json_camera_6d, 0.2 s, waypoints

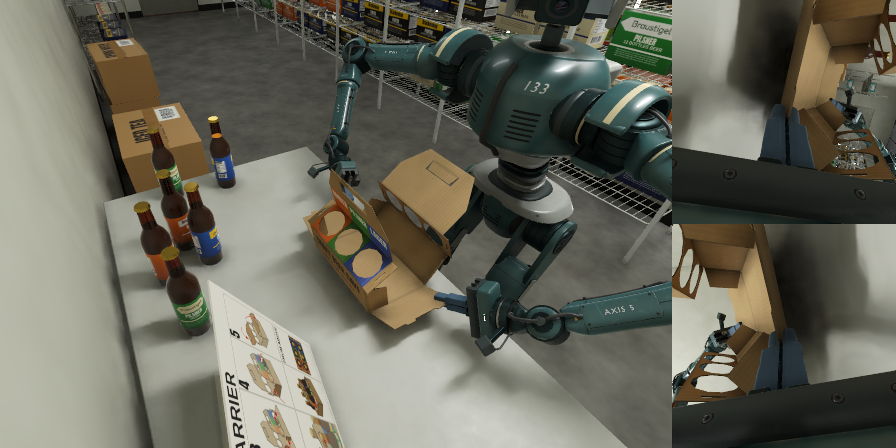R 40 -45 1044, 19 89 -41, -25 45 86, 1. L 227 162 809, -69 -7 72, -20 -94 -29, 1. Base. Camera 1507, 1 -76 -65
{"right": {"position": [0.040, -0.045, 1.044], "rotation": [-0.949, 0.059, -0.308, -0.250, 0.450, 0.857], "gripper": 0.001}, "left": {"position": [0.227, 0.162, 0.809], "rotation": [-0.695, 0.339, -0.634, -0.197, -0.938, -0.285], "gripper": 0.001}, "base": [0.000, 0.000, 0.000]}

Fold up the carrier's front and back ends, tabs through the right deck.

{"right": {"position": [0.036, -0.035, 1.041], "rotation": [-0.944, 0.071, -0.323, -0.285, 0.323, 0.903], "gripper": 0.000}, "left": {"position": [0.214, 0.166, 0.811], "rotation": [-0.696, 0.328, -0.639, -0.276, -0.943, -0.184], "gripper": 0.000}, "base": [0.000, 0.000, 0.000]}
